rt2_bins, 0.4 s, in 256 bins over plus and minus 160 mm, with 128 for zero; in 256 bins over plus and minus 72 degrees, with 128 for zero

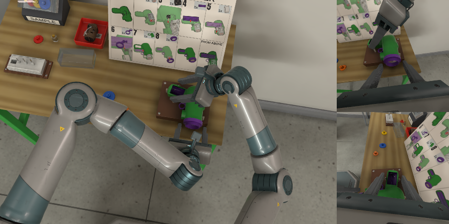R 695 -80 78, 12 63 -77, 98 -20 -1, 62. L 570 -148 59, 72 0 -70, 2 -100 2, 72. Base. Camera 210 -124 1150, 35 6 -94, 18 -98 1

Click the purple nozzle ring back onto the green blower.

0 124 106 170 128 128 128 131 96 128 154 128 128 128 111 128 128 128
